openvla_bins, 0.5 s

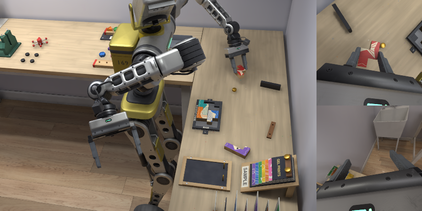R -111 147 1033, 31 90 -30, -95 27 -16, 110. L 414 -183 1828, 26 94 23, -92 31 -22, 48. Base. Camera 1250, -7 -72 -69

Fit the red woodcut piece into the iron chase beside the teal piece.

128 128 128 128 128 128 255 108 146 112 133 181 179 89 128 128 128
